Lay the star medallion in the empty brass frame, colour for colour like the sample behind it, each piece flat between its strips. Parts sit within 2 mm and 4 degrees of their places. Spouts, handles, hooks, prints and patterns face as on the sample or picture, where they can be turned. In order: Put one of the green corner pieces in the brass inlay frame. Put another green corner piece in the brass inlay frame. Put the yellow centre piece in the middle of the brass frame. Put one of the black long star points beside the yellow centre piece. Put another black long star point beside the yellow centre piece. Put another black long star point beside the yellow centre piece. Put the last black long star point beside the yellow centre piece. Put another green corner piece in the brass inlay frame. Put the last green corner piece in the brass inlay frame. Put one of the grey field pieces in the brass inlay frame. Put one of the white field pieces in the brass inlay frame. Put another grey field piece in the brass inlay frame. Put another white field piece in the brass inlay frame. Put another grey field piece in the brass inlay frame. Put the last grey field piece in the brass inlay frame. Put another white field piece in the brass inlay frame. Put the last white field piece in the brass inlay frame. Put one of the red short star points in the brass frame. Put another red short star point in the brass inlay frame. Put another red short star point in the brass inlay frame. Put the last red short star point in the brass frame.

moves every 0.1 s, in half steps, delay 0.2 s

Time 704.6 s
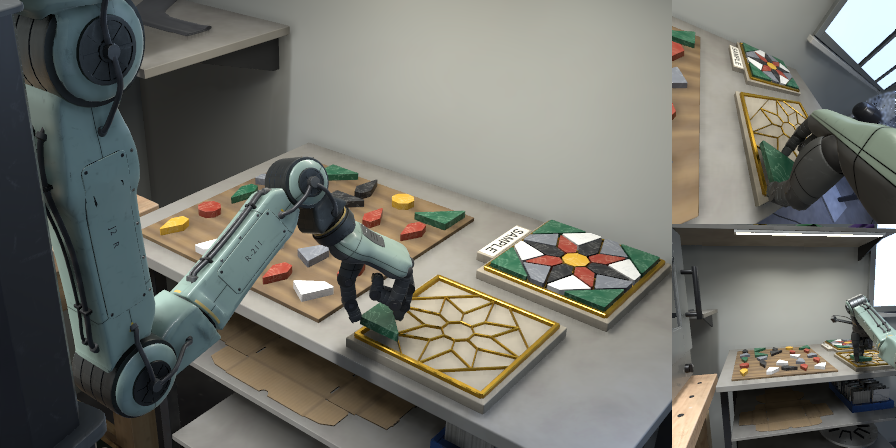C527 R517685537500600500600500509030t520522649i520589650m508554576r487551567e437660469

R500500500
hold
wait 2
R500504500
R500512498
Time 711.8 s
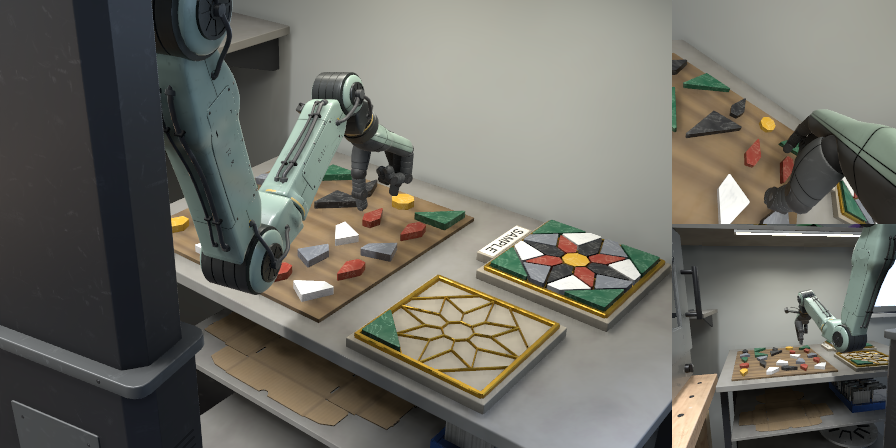C527 R518676628501600499567500574041t520514649i520598650m508552589r487548580e468654533

R472500592502464500500
R472500594502464502500
R470502594502464502500
R472504592502464500500
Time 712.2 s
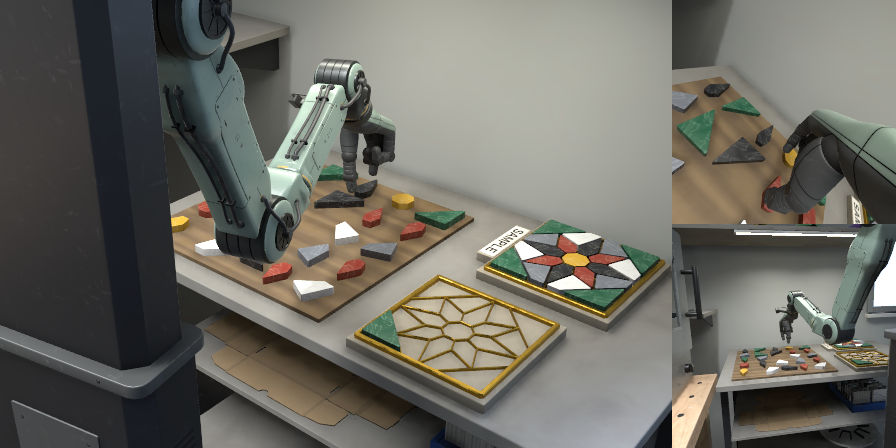C527 R511677651500600499541501591041t520514649i520598650m508552589r487548580e472647547

R473512589504464501500
R474518587504466501500
R477524577502470500500
R481524568502474500500
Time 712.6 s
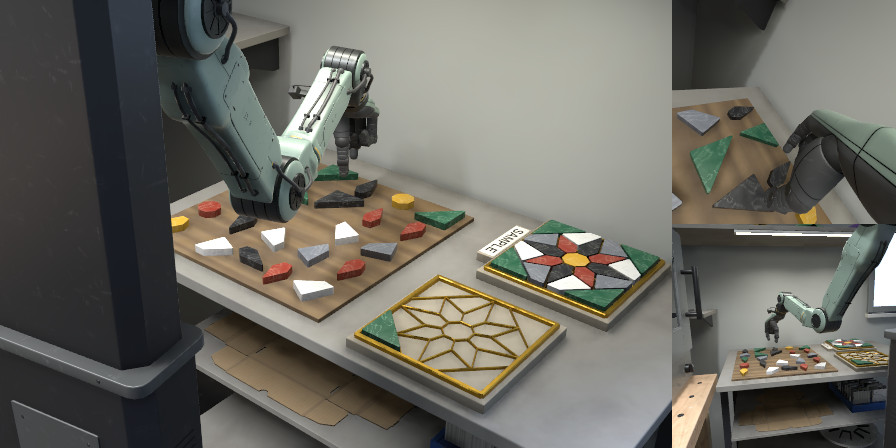C527 R505679669500600499518501598041t520514649i520598650m508552589r487548580e475637561

R482524562504478501500
R484524554504480501500
R488522543502484500500
R493516527502490498500
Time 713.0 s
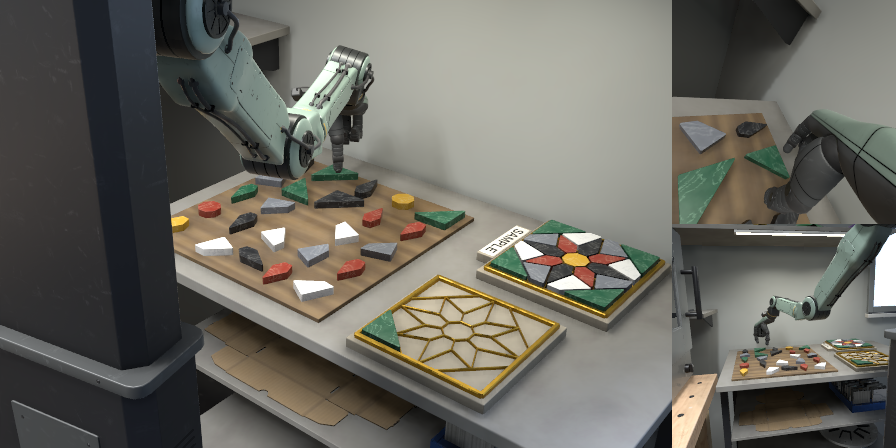C527 R500684684500600499498501600042t520514649i520598650m508552589r487548580e478625574

R497510514502494498500
R499506504
hold
hold
